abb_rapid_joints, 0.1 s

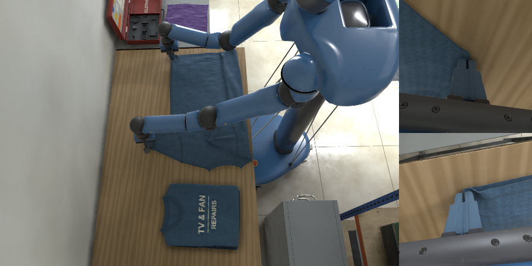R joints 11 27 73 -1 -104 -103, 576 -315 14, -5 0 -100, -100 -3 5, 3. L joints -1 49 35 0 -87 -85, 675 205 14, -5 0 -100, 100 7 -5, 2. Torso joints 655. Base. Camera 385 785 1499, 3 -39 -92, -100 1 -3
T_ROB_R: MoveAbsJ [11.0,27.3,73.4,-0.8,-103.7,-102.8], vmax, fine, tool0;
T_ROB_R: g_MoveTo 2.6;
T_ROB_L: MoveAbsJ [-1.0,48.5,35.4,0.2,-86.8,-85.1], vmax, fine, tool0;
T_ROB_L: g_MoveTo 2.2;
Set_torso [655.4];
Set_base [0.0,0.0,0.0];

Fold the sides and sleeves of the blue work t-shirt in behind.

T_ROB_R: MoveAbsJ [11.0,27.4,72.7,-0.8,-103.1,-102.8], vmax, fine, tool0;
T_ROB_R: g_MoveTo 5.1;
T_ROB_L: MoveAbsJ [-1.0,49.0,33.8,0.1,-85.9,-85.0], vmax, fine, tool0;
T_ROB_L: g_MoveTo 0.0;
Set_base [-0.1,0.0,0.0];
